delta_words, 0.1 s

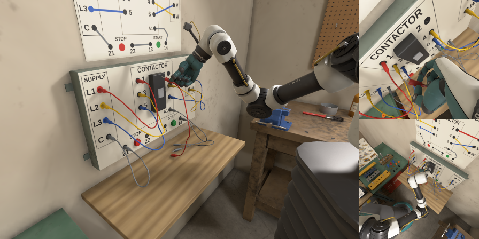R -39 170 712, -70 54 -46, -10 57 82, 1, tips 18 35 106, 21 56 108, 6 45 63, -10 43 56, -22 42 50. Base. Camera 549, -1 41 91, 100 2 0

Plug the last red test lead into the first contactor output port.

R left 7 up 57 away 3 tipnear 8 ccw 6 tipleft 3 close 1t501515492i500486491m500500501r500500500l501499501 B500500500
